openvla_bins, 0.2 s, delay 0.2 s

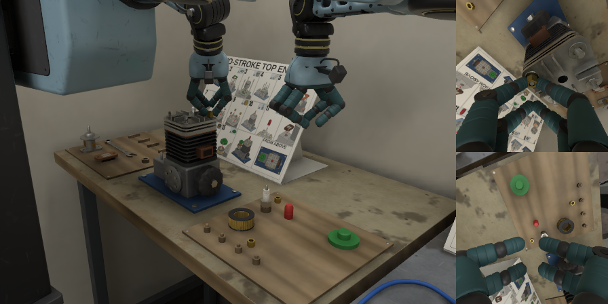R 144 -43 752, 0 94 35, -93 13 -36, 14, tips 19 -15 109, 19 15 109, -19 15 109, -19 -15 109. L -41 -103 916, 0 79 62, -100 2 -3, 7, tips 18 12 130, 19 -12 131, -19 -3 130, -19 7 131. Base. Camera 412, 0 -94 -34

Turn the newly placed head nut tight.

128 128 128 128 128 128 33 128 128 128 128 128 128 128 128 128 128 128 128 130 128 127 128 155 139 0 128 128 128 128 128 128 128 128 128 128 128 128 128 128 128
